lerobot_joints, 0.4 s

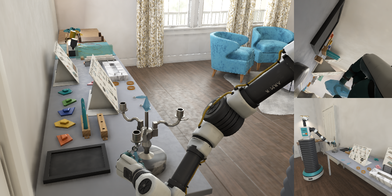R joints -12 43 57 -15 -103 46, 27 -686 139, -98 -5 -20, 5 -100 0, 12, tips 15 27 124, 15 64 126, 7 45 64, -10 42 57, -22 41 52. Torso joints 447. Base. Camera 721 -445 697, -88 -25 -40, -27 96 0
{"j1.pos": -12.3, "j2.pos": 42.8, "j3.pos": 57.3, "j4.pos": -15.2, "j5.pos": -103.4, "j6.pos": 46.1, "grip.pos": 13, "thumb_x.pos": 15.1, "thumb_y.pos": 27.1, "thumb_z.pos": 123.7, "index_x.pos": 15.1, "index_y.pos": 63.6, "index_z.pos": 125.5, "middle_x.pos": 6.6, "middle_y.pos": 44.9, "middle_z.pos": 64.2, "ring_x.pos": -9.7, "ring_y.pos": 42.3, "ring_z.pos": 57.4, "little_x.pos": -21.9, "little_y.pos": 40.8, "little_z.pos": 52.0, "t1.pos": 446.6, "forward.pos": 0.0, "left.pos": 0.0, "turn_left.pos": 0.0}

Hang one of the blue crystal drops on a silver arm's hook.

{"j1.pos": -12.4, "j2.pos": 42.8, "j3.pos": 57.3, "j4.pos": -15.2, "j5.pos": -103.4, "j6.pos": 46.1, "grip.pos": 14, "thumb_x.pos": 15.3, "thumb_y.pos": 25.0, "thumb_z.pos": 123.8, "index_x.pos": 15.1, "index_y.pos": 65.9, "index_z.pos": 125.7, "middle_x.pos": 6.6, "middle_y.pos": 44.9, "middle_z.pos": 64.5, "ring_x.pos": -9.8, "ring_y.pos": 42.3, "ring_z.pos": 57.3, "little_x.pos": -21.6, "little_y.pos": 40.8, "little_z.pos": 52.1, "t1.pos": 446.6, "forward.pos": -0.1, "left.pos": -0.2, "turn_left.pos": 0.0}
